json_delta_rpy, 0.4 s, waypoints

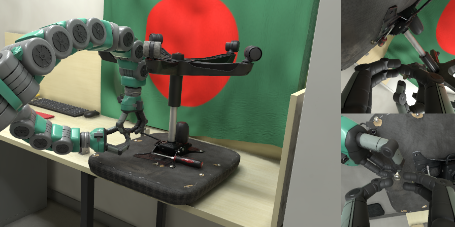R 736 -328 176, 0 0 -100, 94 -34 0, 17, tips 0 -18 129, 12 16 130, -12 16 130. L 743 -322 153, 58 -82 1, 58 42 70, 0, tips 0 7 129, 12 -3 129, -12 -5 131. Camera -406 -931 591, 90 36 -25, 39 -92 7

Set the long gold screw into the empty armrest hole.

{"right": {"position": {"x": 0.2, "y": 0.1, "z": -1.6}, "rotation": {"roll": -0.2, "pitch": 0.0, "yaw": 0.6}, "grip": 0.09, "thumb": {"thumb_x": 0.0, "thumb_y": 4.0, "thumb_z": 0.0}, "index": {"index_x": 0.0, "index_y": -3.5, "index_z": 0.0}, "middle": {"middle_x": 0.0, "middle_y": -4.0, "middle_z": 0.0}}, "left": {"position": {"x": 0.1, "y": 0.0, "z": 0.2}, "rotation": {"roll": -0.1, "pitch": 0.1, "yaw": 0.0}, "thumb": {"thumb_x": 0.0, "thumb_y": -1.4, "thumb_z": -1.5}, "index": {"index_x": 0.0, "index_y": 0.5, "index_z": -0.5}, "middle": {"middle_x": 0.0, "middle_y": 3.1, "middle_z": -2.0}}}
